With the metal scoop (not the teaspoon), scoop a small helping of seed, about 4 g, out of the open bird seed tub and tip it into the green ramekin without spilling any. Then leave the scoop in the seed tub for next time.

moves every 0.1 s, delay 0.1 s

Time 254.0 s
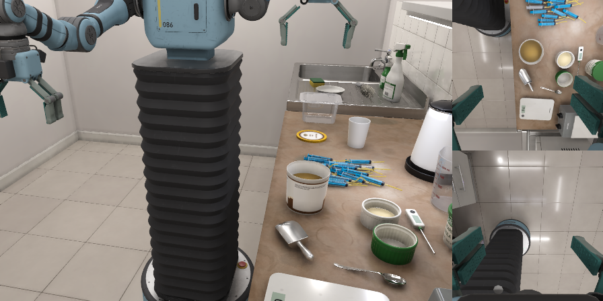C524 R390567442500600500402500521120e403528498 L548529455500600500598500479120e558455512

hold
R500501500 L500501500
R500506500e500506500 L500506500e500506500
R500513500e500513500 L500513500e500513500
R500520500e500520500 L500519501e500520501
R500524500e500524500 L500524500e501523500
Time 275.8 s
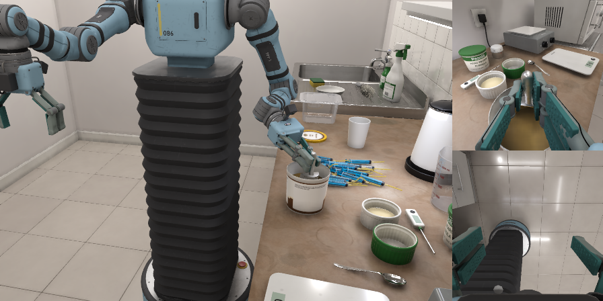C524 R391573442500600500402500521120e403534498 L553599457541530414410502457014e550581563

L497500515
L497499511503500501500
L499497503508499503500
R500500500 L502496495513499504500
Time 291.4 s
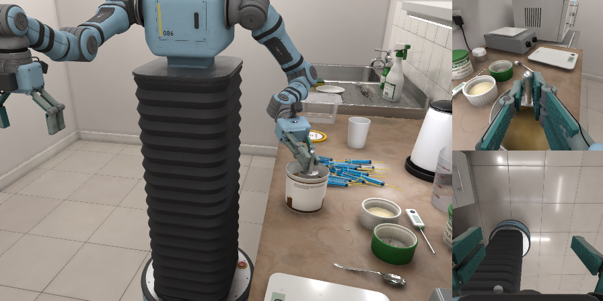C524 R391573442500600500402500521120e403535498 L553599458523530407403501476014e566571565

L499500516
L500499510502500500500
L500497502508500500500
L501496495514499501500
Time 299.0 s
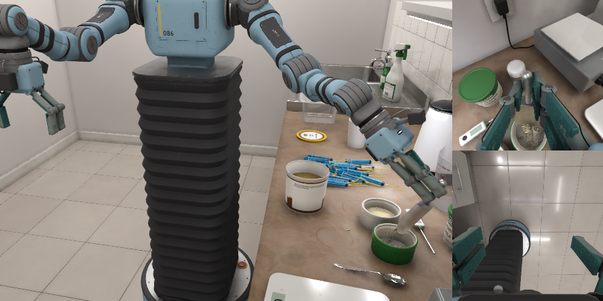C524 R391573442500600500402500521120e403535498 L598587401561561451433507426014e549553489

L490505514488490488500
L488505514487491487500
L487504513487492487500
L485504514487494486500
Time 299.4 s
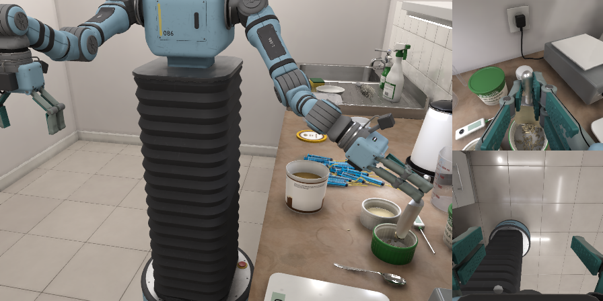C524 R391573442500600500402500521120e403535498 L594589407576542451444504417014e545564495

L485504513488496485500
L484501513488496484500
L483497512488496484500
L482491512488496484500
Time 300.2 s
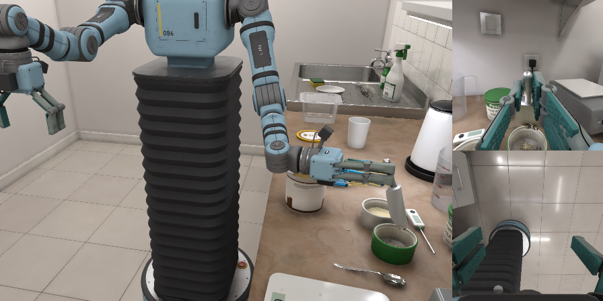C524 R390573442500600500402500521120e403535498 L581585417589490455455495411014e530573500

L492490505494498493500
L496494502497499496500
hold
hold
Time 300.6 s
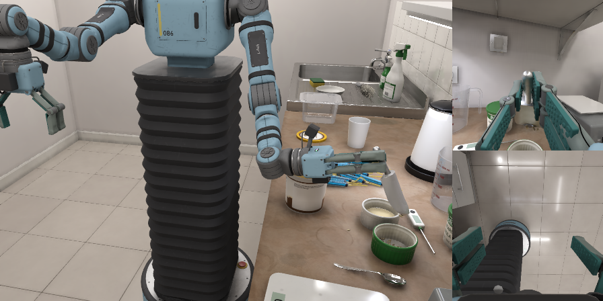C524 R390573442500600500402500521120e403535498 L578581419588477459457492410014e527572498

hold
hold
hold
hold
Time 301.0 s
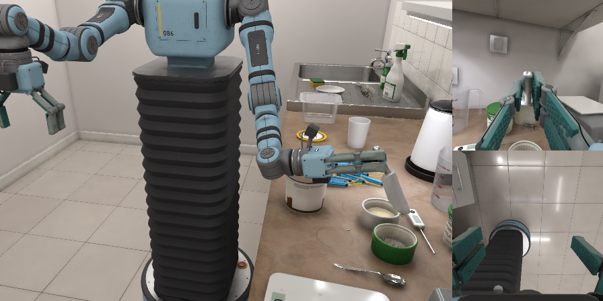C524 R391573442500600500402500521120e403535498 L578581419588476459457492410014e527572498

L503500499502500503500
L507500497504500506500
L511500494507501510500
L515500492509502513500
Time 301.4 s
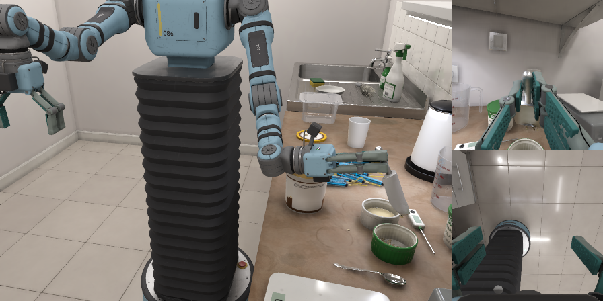C524 R390573442500600500402500521120e403535498 L579581418589481459457493410014e528572499

L517501489511503515500
L516503489511504515500
L516504488511504516500
L517504487512503516500
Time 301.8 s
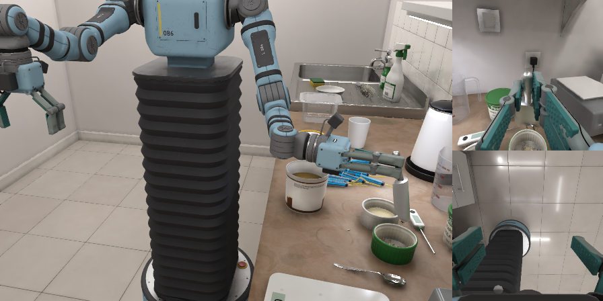C524 R391573442500600500402500521120e402535498 L585581414589505455455497411014e535572500

L516502488512504515500
L515499488512505515500
L513496488511506514500
L513495489512506514500
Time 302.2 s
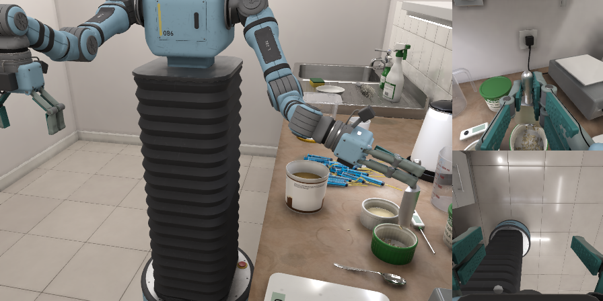C524 R390573442500600500402500521120e402535498 L592582409583532454450502413014e542566496

L511496490512506514500
L508496492511507513500
L501496497509507510500
L495496503506506507500
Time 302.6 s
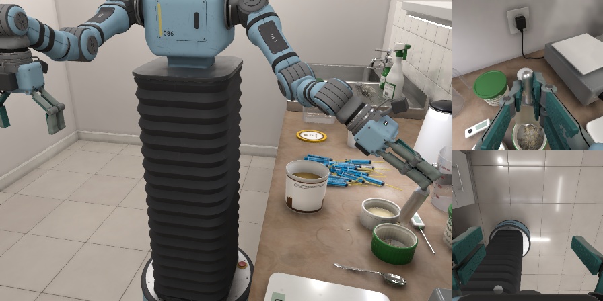C524 R391573442500600500402500521120e402535498 L597581404568557454441506420014e549555490

L491495509504506504500
L487495514503506502500
L486495516502505502500
L485496516502505502500
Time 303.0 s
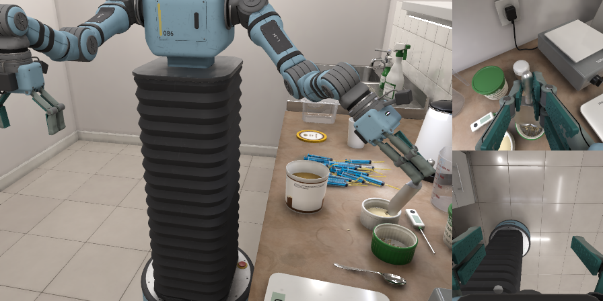C524 R391573442500600500402500521120e403534498 L592579408561563451433507426014e554558495

L485496516502505501500
L484496516501506501500
L484496516501506501500
L484496516502505501500
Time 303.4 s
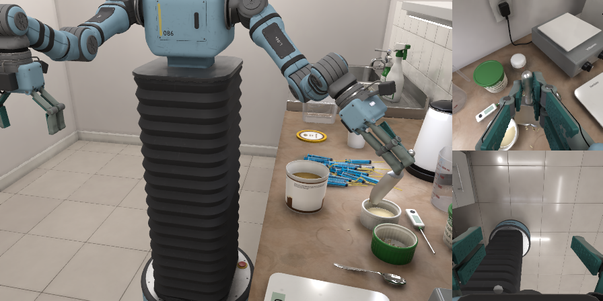C524 R391573442500600500402500521120e403534498 L587577414556564448428507431014e557561500

L484496517502505501500
L484496517501505502500
L484496517501505502500
L484495516501505501500
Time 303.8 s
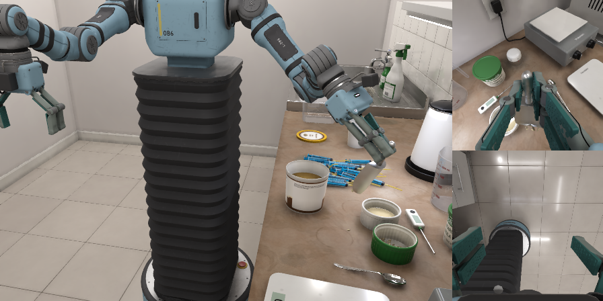C524 R391573442500600500402500521120e403534498 L580575421551566444422507438014e562563506

L484496516501506501500
L484496516501506502500
L484496516501505502500
L484496517501505502500
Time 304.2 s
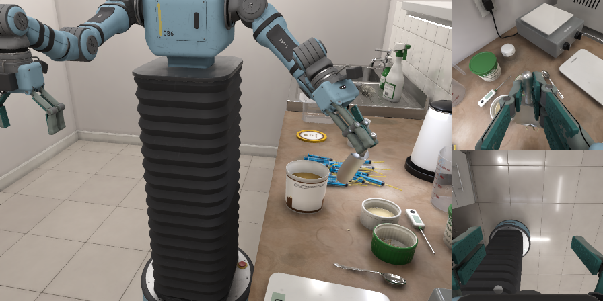C524 R391573442500600500402500521120e403534498 L573573427544567441417507445014e566562511

L483497518501505501500
L485498517502505501500
L485499517502505501500
L486499518503506500500
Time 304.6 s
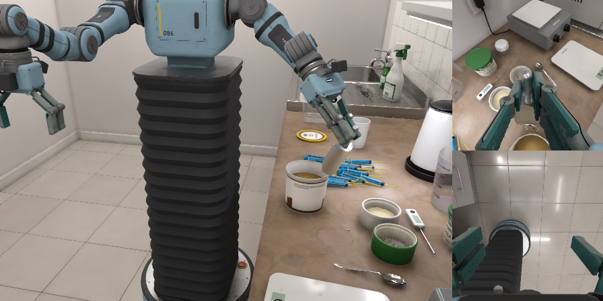C524 R391573442500600500402500521120e403535498 L566571434539568438412507452014e570561515

L485500518503506500500
L485500518503505500500
L486500517502505501500
L488500516502504501500
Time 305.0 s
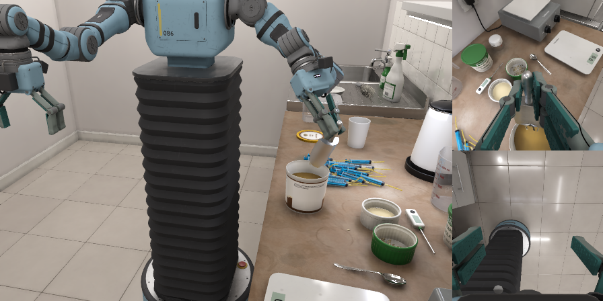C524 R391573442500600500402500521120e403535498 L559571443533571438408509461014e575559519

L491500512502503500500
L494500508501502500500
hold
L499500501
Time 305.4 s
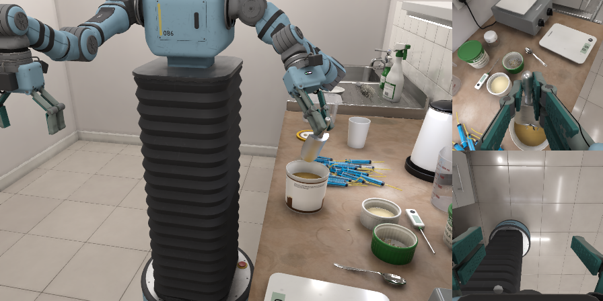C524 R391573443500600500402500521120e403535498 L555571447530572437406510466014e576558520

hold
L500500500
hold
L500502501
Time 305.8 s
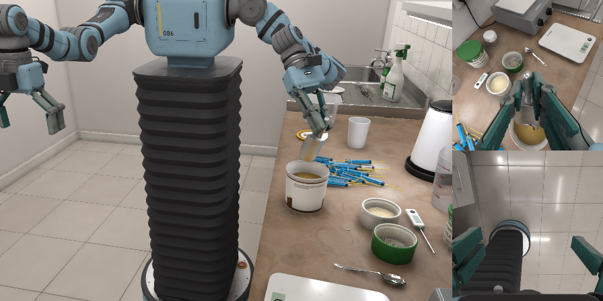C524 R391573442500600500402500521120e403535498 L555571447530572437406509466014e576558520

L500508502500499500500
L500517503498498500500
L500528504497497499500
L500534506496496499500
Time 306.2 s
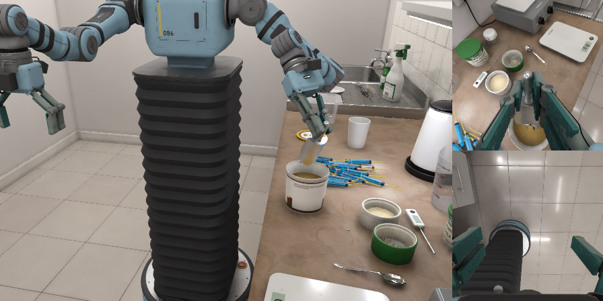C524 R391573442500600500402500521120e403535498 L555575448531571437407509464014e575560523

L500535506496496499500
L500532505497497499500
L499528502
L499524500
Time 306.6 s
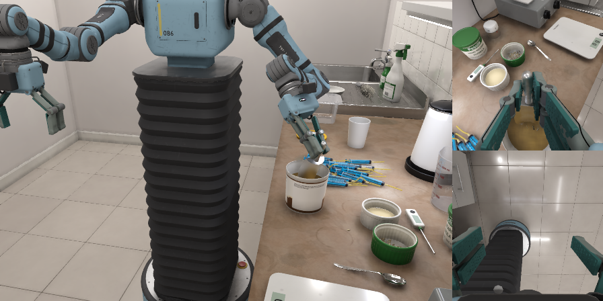C524 R391573442500600500402500521120e403535498 L556589449535568435409508459014e568571533

L500521499
L500517499499500500500
L500511500
L500506500
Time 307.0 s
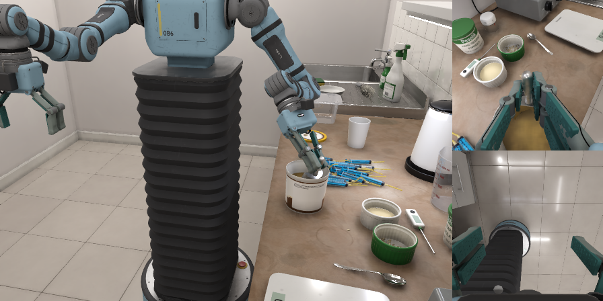C524 R391573442500600500402500521120e403535498 L556598449536567435409508459014e563576537

hold
hold
hold
L500500501500500500513
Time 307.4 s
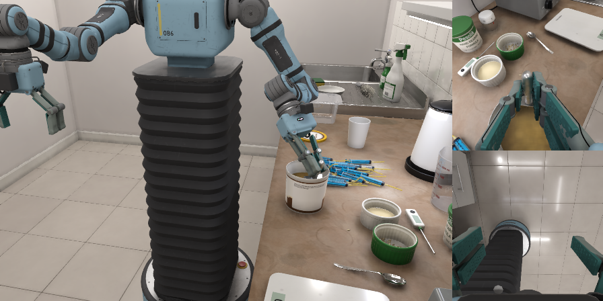C524 R391573442500600500402500521120e403535498 L556599449536567434409508459014e562576538

hold
hold
hold
hold
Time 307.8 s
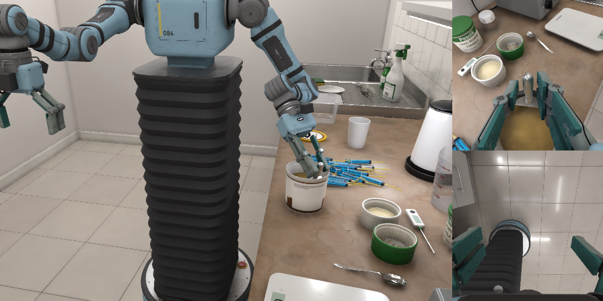C524 R391573442500600500402500521120e403535498 L556600449536567434409508459027e562576538

L499497501
L498492503
L496484507
L494476511
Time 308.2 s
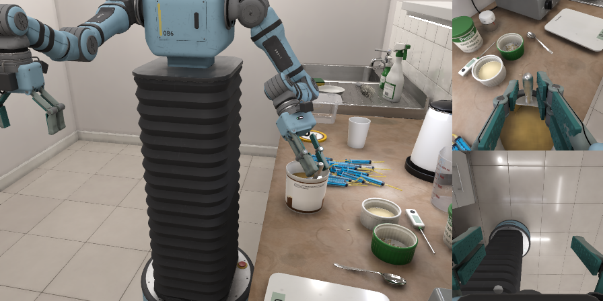C524 R391573442500600500402500521120e403535498 L555598450536567434409508459027e563576538

L495469510
L497464506
L500460500
L503458495
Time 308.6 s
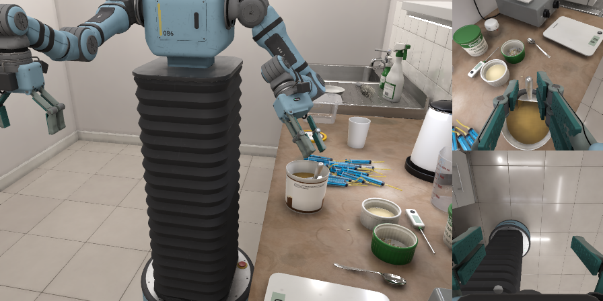C524 R390573443500600500402500521120e403535498 L553586453535567434409508459027e567572534

L504465494
L503476495
L501487498
hold
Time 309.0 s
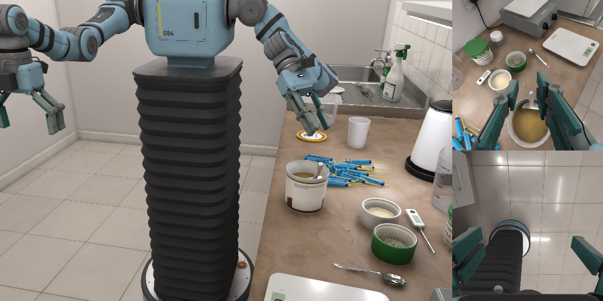C524 R391573442500600500402500521120e403535498 L554572452535567435409508459027e573564524

L500498500
hold
hold
hold
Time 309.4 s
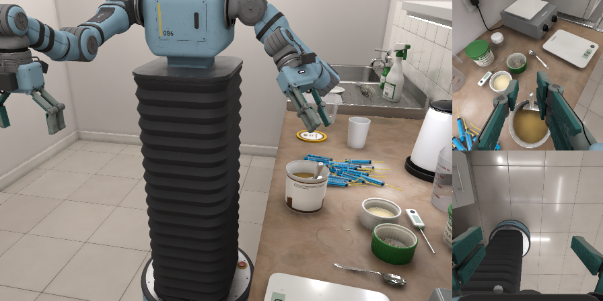C524 R391573442500600500402500521120e403535498 L554571451536567435409508459027e573563523

hold
hold
hold
hold
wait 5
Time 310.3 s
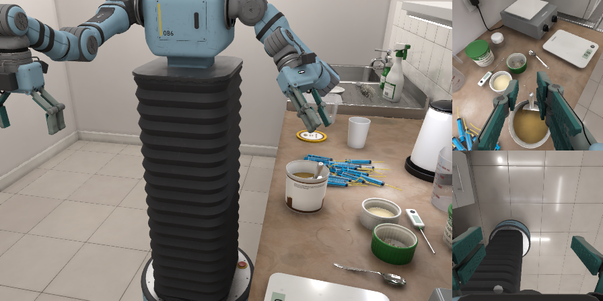C524 R391573442500600500402500521120e403535498 L554571451536567435409508459027e573563523

hold
hold
hold
hold
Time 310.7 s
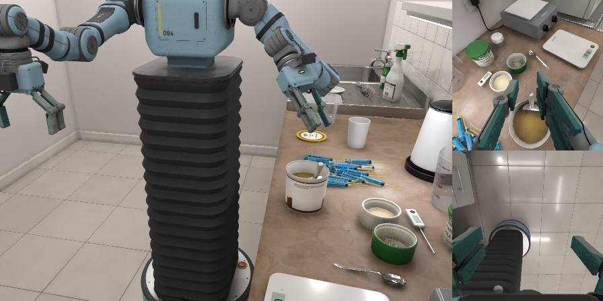C524 R391573442500600500402500521120e403535498 L554571451536567435409508459027e573563523

hold
hold
hold
hold
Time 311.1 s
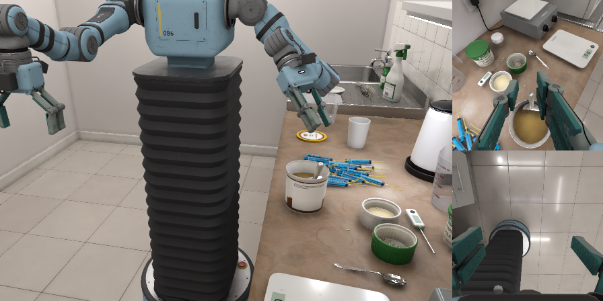C524 R391573442500600500402500521120e403535498 L554571451536567435409508459027e573563523

done
